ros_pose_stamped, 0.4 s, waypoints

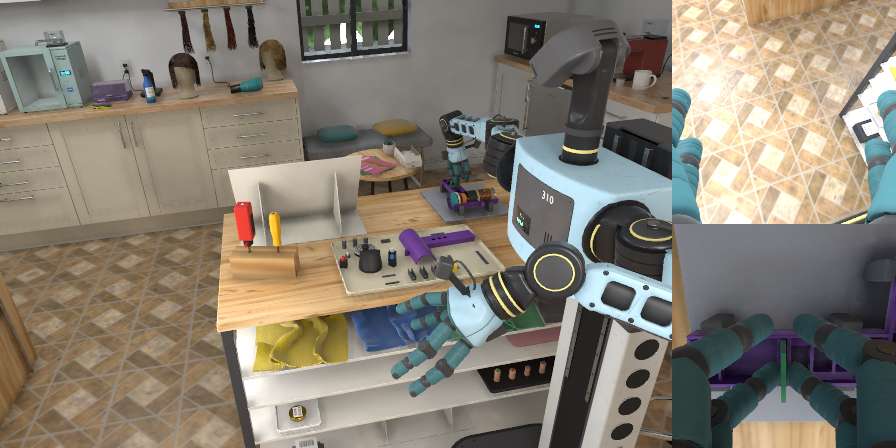R -55 -787 85, -19 -1 -98, -1 100 0, 11, tips 19 -14 131, 19 14 131, -19 7 130, -19 -8 130. L 462 276 316, 75 -25 -61, -32 -95 0, 112, tips 19 66 131, 19 -66 131, -19 -66 131, -19 66 131. Base. Camera 625 792 793, -12 -88 -46, -98 16 -6
right_pose: {position: {x: -0.0549, y: -0.7874, z: 0.0849}, orientation: {x: 0.006, y: -0.995, z: 0.002, w: 0.095}}
right_gripper: {position: 0.0113}
right_thumb: {thumb_x: 0.0186, thumb_y: -0.0140, thumb_z: 0.1310}
right_index: {index_x: 0.0186, index_y: 0.0135, index_z: 0.1307}
right_middle: {middle_x: -0.0186, middle_y: 0.0066, middle_z: 0.1301}
right_ring: {ring_x: -0.0186, ring_y: -0.0075, ring_z: 0.1304}
left_pose: {position: {x: 0.4621, y: 0.2757, z: 0.3162}, orientation: {x: 0.885, y: -0.144, z: 0.438, w: 0.071}}
left_gripper: {position: 0.1117}
left_thumb: {thumb_x: 0.0186, thumb_y: 0.0660, thumb_z: 0.1311}
left_index: {index_x: 0.0186, index_y: -0.0661, index_z: 0.1310}
left_middle: {middle_x: -0.0186, middle_y: -0.0661, middle_z: 0.1310}
left_ring: {ring_x: -0.0186, ring_y: 0.0661, ring_z: 0.1310}
base: {forward: 0.0000, left: 0.0000, turn_left: 0.000}

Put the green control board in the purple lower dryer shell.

right_pose: {position: {x: -0.0550, y: -0.7871, z: 0.0799}, orientation: {x: 0.006, y: -0.995, z: 0.002, w: 0.097}}
right_gripper: {position: 0.0117}
right_thumb: {thumb_x: 0.0186, thumb_y: -0.0143, thumb_z: 0.1313}
right_index: {index_x: 0.0186, index_y: 0.0138, index_z: 0.1308}
right_middle: {middle_x: -0.0186, middle_y: -0.0090, middle_z: 0.1215}
right_ring: {ring_x: -0.0186, ring_y: 0.0083, ring_z: 0.1225}
left_pose: {position: {x: 0.4626, y: 0.2761, z: 0.3158}, orientation: {x: 0.885, y: -0.143, z: 0.438, w: 0.071}}
left_thumb: {thumb_x: 0.0186, thumb_y: 0.0661, thumb_z: 0.1310}
left_ring: {ring_x: -0.0186, ring_y: 0.0662, ring_z: 0.1310}
